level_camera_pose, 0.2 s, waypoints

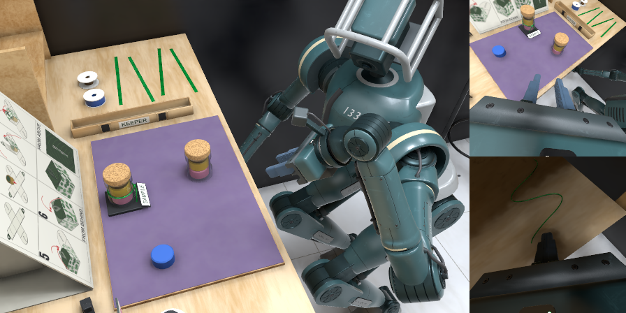R -188 1423 1296, -64 76 10, 14 -1 99, 0. L 66 673 698, -63 66 40, 54 0 84, 30. Base. Camera 1714, -2 68 73, 100 3 0
R453856574436576510514499599000 L516668425437566540554500584030 B500500500

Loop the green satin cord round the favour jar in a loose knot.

R452856574
